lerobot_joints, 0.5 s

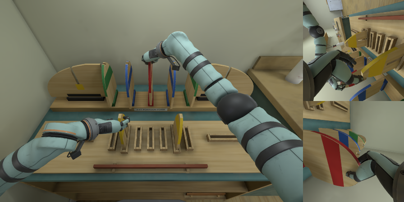R joints 76 15 -27 51 79 -67 -62, 702 11 302, 70 3 -71, -8 100 -4, 6, tips 14 29 104, 19 48 107, 4 47 106. L joints 20 51 -28 141 52 -65 -24, 412 129 230, 80 1 -60, 0 100 1, 37, tips 13 -15 104, 18 -64 105, 3 -64 105. Torso joints 282. Base. Head 0 42. Camera 122 1 650, 68 0 -73, 0 -100 0
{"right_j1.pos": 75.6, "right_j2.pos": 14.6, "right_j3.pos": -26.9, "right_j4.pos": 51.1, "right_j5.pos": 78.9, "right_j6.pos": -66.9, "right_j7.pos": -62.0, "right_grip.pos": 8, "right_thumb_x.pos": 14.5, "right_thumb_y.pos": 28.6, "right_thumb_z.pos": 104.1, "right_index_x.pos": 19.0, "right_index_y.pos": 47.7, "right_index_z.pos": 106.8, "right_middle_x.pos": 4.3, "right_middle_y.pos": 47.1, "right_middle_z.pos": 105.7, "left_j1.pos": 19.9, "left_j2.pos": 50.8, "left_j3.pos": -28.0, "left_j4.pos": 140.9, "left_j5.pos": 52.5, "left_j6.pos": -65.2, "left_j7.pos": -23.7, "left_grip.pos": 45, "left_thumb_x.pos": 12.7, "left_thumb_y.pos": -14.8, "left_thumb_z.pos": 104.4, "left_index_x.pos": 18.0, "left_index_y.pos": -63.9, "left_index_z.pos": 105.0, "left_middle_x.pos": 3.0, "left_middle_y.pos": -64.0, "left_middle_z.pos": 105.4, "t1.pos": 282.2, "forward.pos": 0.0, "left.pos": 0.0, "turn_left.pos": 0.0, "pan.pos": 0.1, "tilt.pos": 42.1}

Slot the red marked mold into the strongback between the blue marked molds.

{"right_j1.pos": 75.3, "right_j2.pos": 13.7, "right_j3.pos": -26.6, "right_j4.pos": 49.6, "right_j5.pos": 80.3, "right_j6.pos": -66.6, "right_j7.pos": -65.4, "right_grip.pos": 0, "right_thumb_x.pos": 16.1, "right_thumb_y.pos": 49.9, "right_thumb_z.pos": 94.4, "right_index_x.pos": 17.1, "right_index_y.pos": 35.0, "right_index_z.pos": 102.1, "right_middle_x.pos": 4.3, "right_middle_y.pos": 38.4, "right_middle_z.pos": 101.3, "left_j1.pos": 19.9, "left_j2.pos": 50.8, "left_j3.pos": -28.0, "left_j4.pos": 141.0, "left_j5.pos": 52.4, "left_j6.pos": -65.2, "left_j7.pos": -23.7, "left_grip.pos": 46, "left_thumb_x.pos": 13.2, "left_thumb_y.pos": -13.9, "left_thumb_z.pos": 104.0, "left_index_x.pos": 18.1, "left_index_y.pos": -64.1, "left_index_z.pos": 105.0, "left_middle_x.pos": 3.0, "left_middle_y.pos": -64.0, "left_middle_z.pos": 105.4, "t1.pos": 282.3, "forward.pos": -0.1, "left.pos": -0.1, "turn_left.pos": 0.0, "pan.pos": 0.2, "tilt.pos": 42.1}
